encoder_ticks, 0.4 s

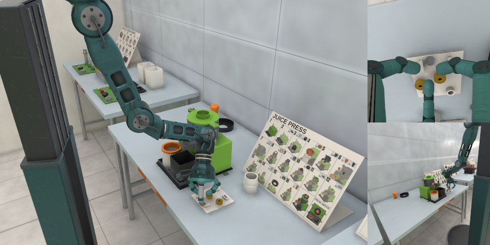R joints -10 11 60 -35 -91 -58, 390 -11 48, 0 -1 -100, 28 96 -1, 28, tips 0 -24 136, 19 11 136, -19 11 136. Torso joints 811. Base. Camera 221 -926 860, 10 88 -46, 99 -13 -2
1935,2175,2728,1645,1008,1389,28,0,-24,136,19,11,136,-19,11,136,811,0,0,2048

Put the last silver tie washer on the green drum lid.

1933,2192,2666,1649,1049,1418,30,0,-23,137,20,11,136,-20,11,136,811,0,0,2048
